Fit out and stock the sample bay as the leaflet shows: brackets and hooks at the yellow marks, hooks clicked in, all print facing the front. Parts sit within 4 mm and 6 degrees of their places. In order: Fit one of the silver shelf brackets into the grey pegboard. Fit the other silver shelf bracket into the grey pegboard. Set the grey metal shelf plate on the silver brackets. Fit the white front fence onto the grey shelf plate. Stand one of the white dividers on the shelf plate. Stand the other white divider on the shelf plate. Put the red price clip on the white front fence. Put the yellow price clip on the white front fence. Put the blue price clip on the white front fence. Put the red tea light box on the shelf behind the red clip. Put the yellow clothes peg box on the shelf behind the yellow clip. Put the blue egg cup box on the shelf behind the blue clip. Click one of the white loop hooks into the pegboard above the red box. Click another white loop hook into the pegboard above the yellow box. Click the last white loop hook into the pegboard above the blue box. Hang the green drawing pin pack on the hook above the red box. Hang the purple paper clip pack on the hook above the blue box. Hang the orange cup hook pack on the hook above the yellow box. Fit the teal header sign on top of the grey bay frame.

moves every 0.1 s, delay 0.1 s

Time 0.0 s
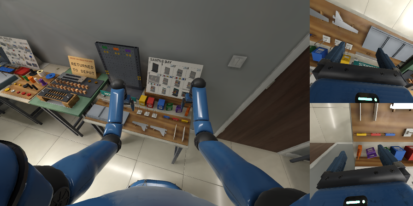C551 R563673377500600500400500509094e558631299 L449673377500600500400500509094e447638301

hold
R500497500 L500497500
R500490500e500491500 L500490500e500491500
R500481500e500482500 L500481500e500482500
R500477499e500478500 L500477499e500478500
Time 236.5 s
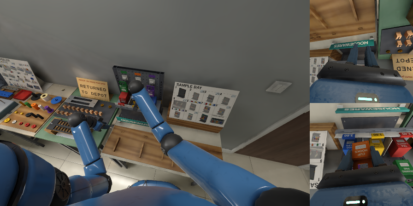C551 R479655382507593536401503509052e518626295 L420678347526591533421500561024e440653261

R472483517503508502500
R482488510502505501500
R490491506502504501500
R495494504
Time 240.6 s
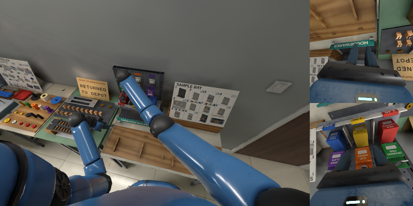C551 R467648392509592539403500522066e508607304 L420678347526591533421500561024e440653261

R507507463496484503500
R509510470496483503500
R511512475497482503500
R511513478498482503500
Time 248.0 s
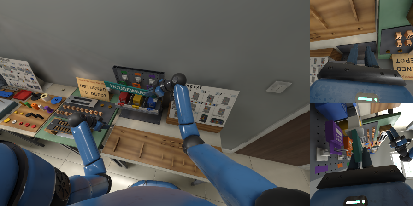C551 R488632381427564523472502404012e543632298 L420678347526591533421500561024e440653261

R509455530499499500500
R510457530500499499500
R512458531500499499500
R513461532499499500500
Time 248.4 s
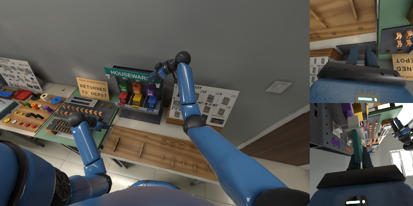C551 R492613394427566520475501403012e544615314 L420678347526591533421500561024e440653261

R512474532
R510488531500499501500
R507499524
R504504516
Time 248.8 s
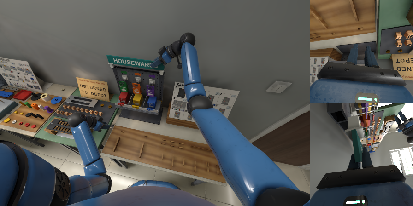C551 R497602406427566517477500403012e546594325 L420678347526591533421500561024e440653261

R502505509
R501503505
R501502502
R501500501
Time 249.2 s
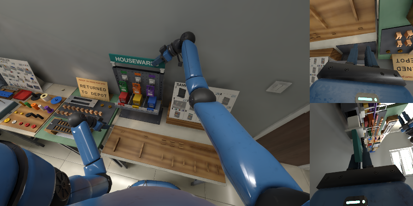C551 R499604413427566517477500403012e547588327 L420678347526591533421500561024e440653261

R501499501500500500500
hold
hold
hold
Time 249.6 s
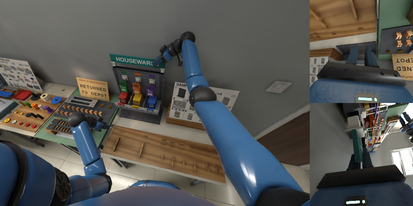C551 R499604414428567517477500403012e547587327 L420678347526591533421500561024e440653261

hold
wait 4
R500499499
hold
hold
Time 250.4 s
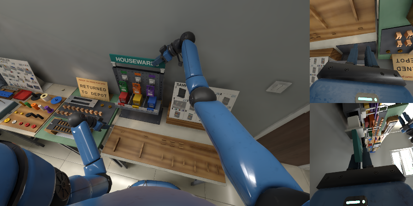C551 R499604413428567517477500403012e547588327 L420678347526591533421500561024e440653261

hold
R500500500
R500502501500500500500
R500504501
R500505500
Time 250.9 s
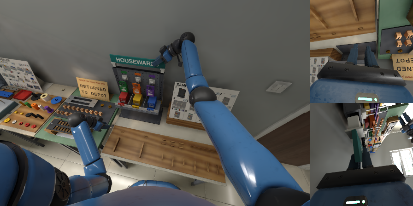C551 R499605414428567517477500403012e547587327 L420678347526591533421500561024e440653261

R500505499
R500504499
R501505499
R501506500
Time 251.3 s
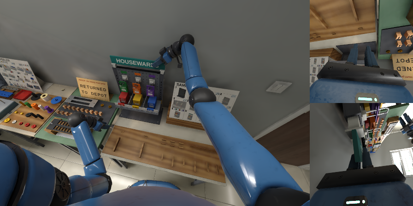C551 R499607414428567517477500403012e547588327 L420678347526591533421500561024e440653261

R501505500
R501504500
R501505500
R501505499
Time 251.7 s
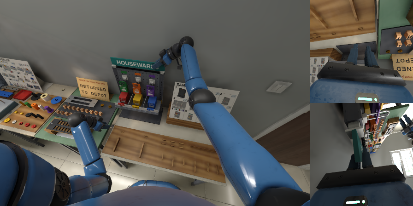C551 R499609414428567517477500403012e547590327 L420678347526591533421500561024e440653261

R501505499
R501505500
R501505500
R501503500
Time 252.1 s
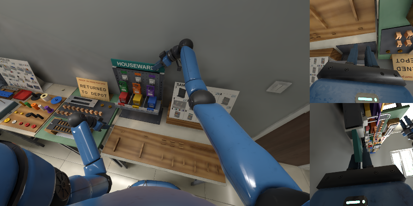C551 R499612414428567517477499403012e547591326 L420678347526591533421500561024e440653261

hold
hold
R501500500500500499518
hold
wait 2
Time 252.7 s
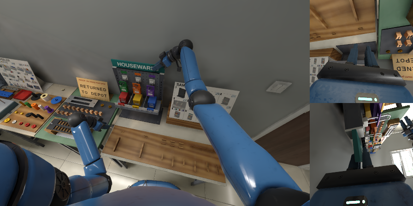C551 R499613414428567517477500403012e547591326 L420678347526591533421500561024e440653261

hold
hold
hold
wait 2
R513500497
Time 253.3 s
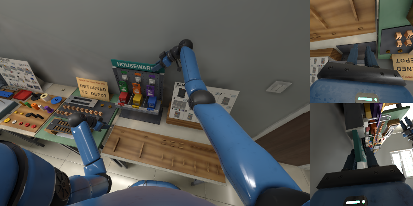C551 R499613414428567517477500403030e547591326 L420678347526591533421500561024e440653261

R526500494
R534500492
R537500491
R538500491
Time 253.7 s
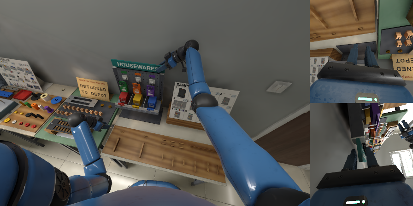C551 R508613412428567517477500403030e552595325 L420678347526591533421501561024e440653261

R534500490500501500500
R524504483499505500500
R513508475499509499500
R504508466499511499500
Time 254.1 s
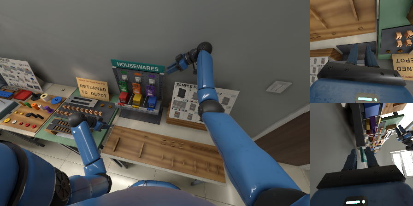C551 R522614406429567520473500404030e559604321 L420678347526591533421500561024e440653261

R499505459499513500500
R498501462500512501500
R499498470501509501500
R499498483
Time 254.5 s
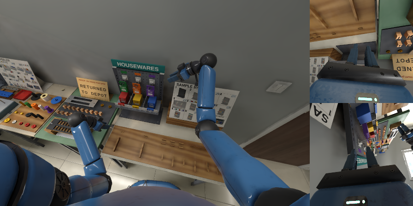C551 R524616392434568531458499409030e558623307 L420678347526591533421500561024e440653261

R499500495500501500500
hold
R500500501
hold
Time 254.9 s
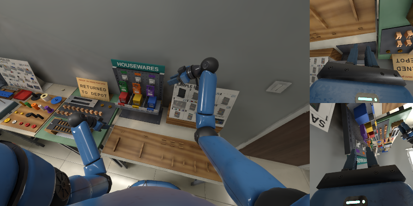C551 R523616386435567536452500412030e558627304 L420678347526591533421500561024e440653261

hold
hold
hold
hold
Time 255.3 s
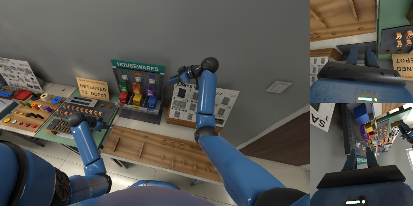C551 R523616386435567535452500412030e558627304 L420678347526591533421500561024e440653262

hold
hold
hold
hold
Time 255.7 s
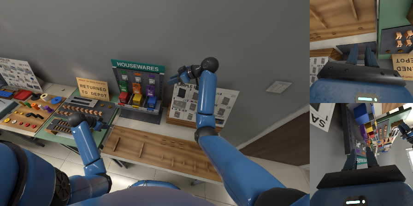C551 R523616386435567535452500412030e558627304 L420678347526591533421500561024e440653261

hold
hold
hold
hold
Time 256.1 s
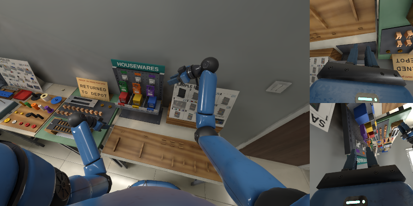C551 R523616386435567535452500412030e558627304 L420678347526591533421500561024e440653261

hold
hold
hold
hold
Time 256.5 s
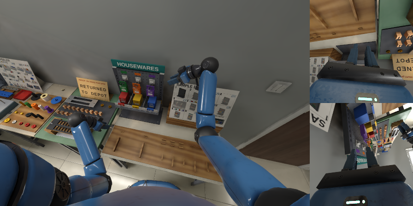C551 R523616386435567535452500412030e558627304 L420678347526591533421500561024e440653261

done
